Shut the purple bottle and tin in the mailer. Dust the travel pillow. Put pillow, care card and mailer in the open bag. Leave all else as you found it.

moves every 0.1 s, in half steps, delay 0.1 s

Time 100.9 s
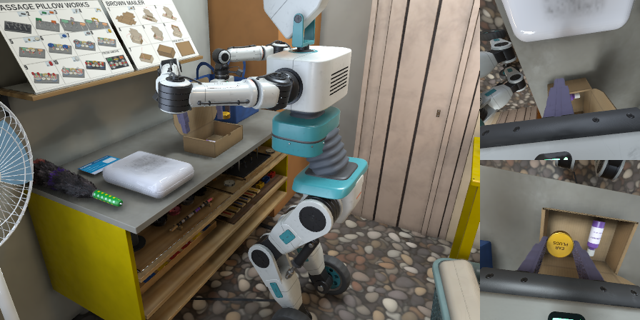C525 R474626644501600501452501412054e541561683 L444618577508595531412492546000e455559482

R490502485
hold
R501500502498500501500
R500508500
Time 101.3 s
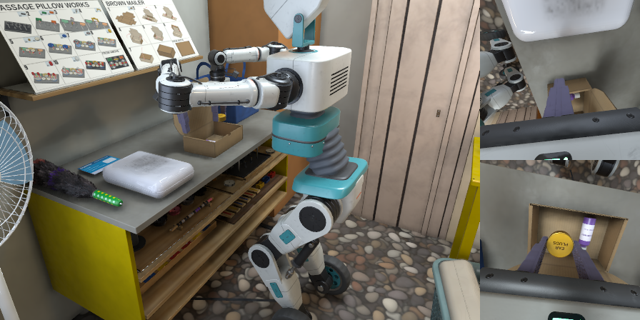C525 R472627640500600500452500412054e536562678 L444618577508595532412492546000e455559482

R500546500
R498586501e497536499
R498606501
R500600500
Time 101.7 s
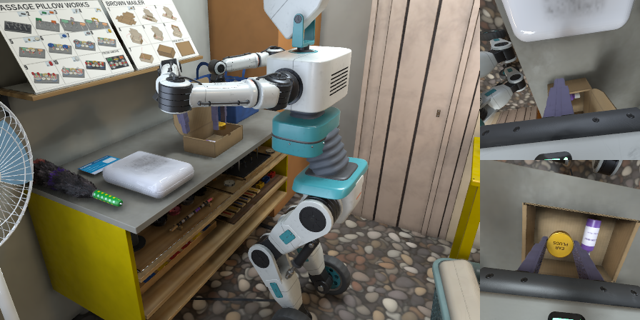C525 R471640640500600500452500412054e536566678 L444618577508595532412492546000e455559482

R500574500
R500544500501500502510
R500520500500500500505
hold
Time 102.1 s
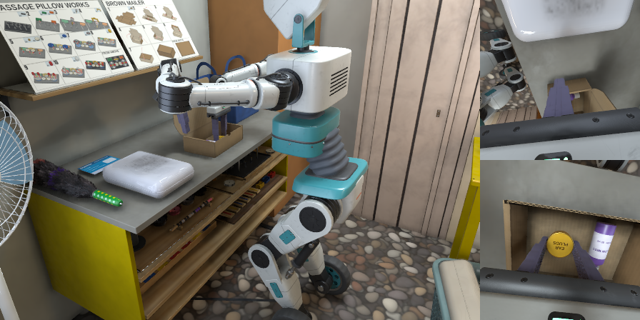C525 R471654640500600500452500412054e535575677 L444618577508595532412492546000e455559482

hold
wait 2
R500500500500500500511
hold
hold
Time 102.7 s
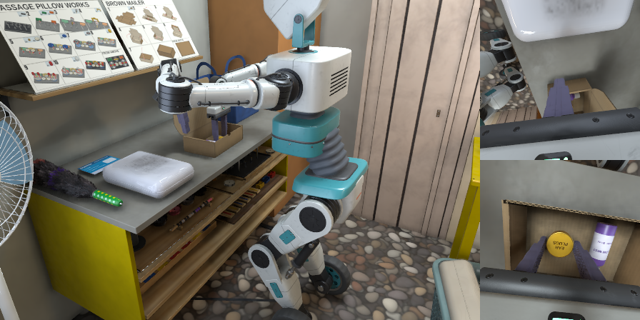C525 R471654640500600500452500412059e535575677 L444618577508595532412492546000e455559482

hold
hold
hold
R500494500
R500468500
